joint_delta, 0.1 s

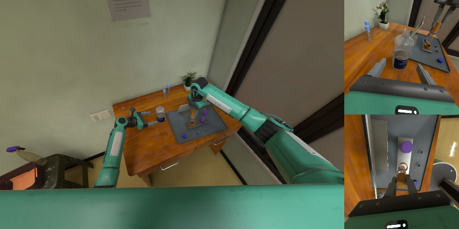R joints 53 25 -60 81 -125 95 104, 645 -152 147, -1 -1 -100, -85 -53 1, 27. L joints 12 4 1 79 68 -63 104, 651 126 79, 49 -79 -37, -85 -53 0, 88. Torso joints 725. Base. Head -1 52. Camera 131 -2 776, 62 -1 -79, -2 -100 0

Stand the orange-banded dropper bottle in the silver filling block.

R497498498496497495500494 L500500500500500500500500 B500500500
